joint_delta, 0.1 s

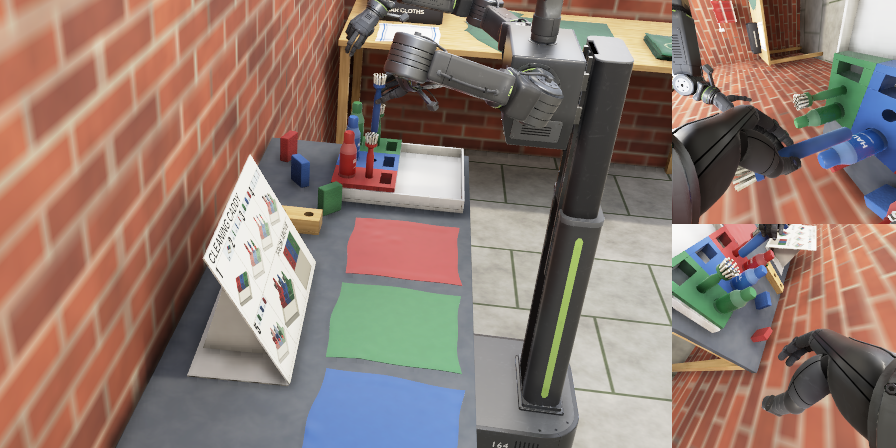R joints 91 76 -79 95 109 -61 -64, 546 -365 272, 40 -13 -91, 32 95 0, 50, tips 12 8 104, 20 70 106, 6 71 105, -8 34 55, -18 32 50. L joints 111 20 -113 132 25 -56 34, 439 -73 236, 81 0 -59, 1 100 2, 15, tips 15 -25 105, 18 -53 106, 3 -52 106, -10 -72 102, -23 -73 92. Torso joints 762. Base. Camera 292 1920 996, 11 -86 -50, -99 -15 4

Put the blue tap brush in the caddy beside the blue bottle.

R500500500500501500500501t500499500i500500500m500501501r500500500l500500500 L418481460483396474524486t500490497i500506498m500505498r500500500l500499499 B500500500
